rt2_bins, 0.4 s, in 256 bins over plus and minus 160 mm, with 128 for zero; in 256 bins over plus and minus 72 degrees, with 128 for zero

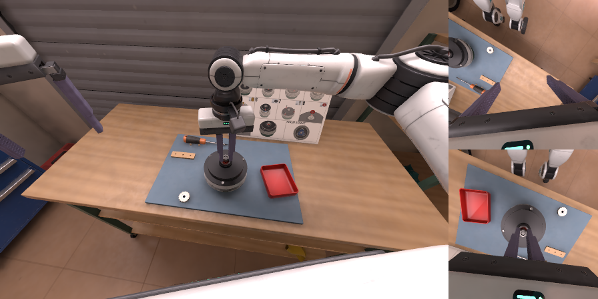R 436 -57 141, 0 0 -100, 5 100 0, 18. L 420 300 289, 0 0 -100, -40 92 0, 128. Base. Head -8 49. Camera 147 -11 510, 65 -9 -75, -14 -99 0

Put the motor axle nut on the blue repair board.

0 128 128 130 128 128 171 255 128 128 128 128 128 128 0 128 128 128 128 128
